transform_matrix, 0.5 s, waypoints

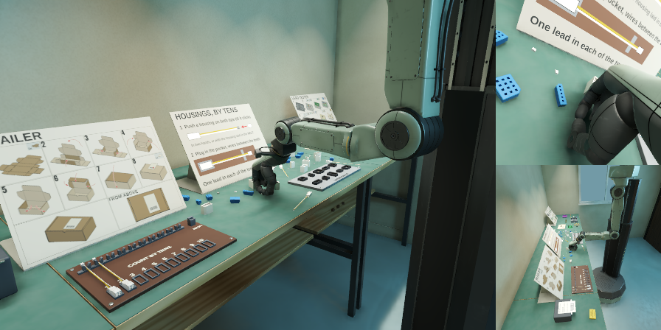R 301 -371 779, 0 0 -100, 36 -93 0, 0, tips 22 46 129, 25 66 131, 8 52 88, -14 49 78. Base. Camera 427 632 1157, -7 -96 -26, -100 8 -2
matrix: 0.933 0.360 -0.002 0.301 0.360 -0.933 0.004 -0.371 0.000 -0.004 -1.000 0.779; gripper: 0.000; thumb: 0.022 0.046 0.129; index: 0.025 0.066 0.131; middle: 0.008 0.052 0.088; ring: -0.014 0.049 0.078
base: 0.000 0.000 0.000

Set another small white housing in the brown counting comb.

matrix: 0.927 0.376 -0.002 0.301 0.376 -0.927 0.004 -0.370 0.000 -0.004 -1.000 0.805; thumb: 0.023 0.051 0.126; index: 0.026 0.060 0.128; middle: 0.008 0.053 0.080; ring: -0.014 0.050 0.072
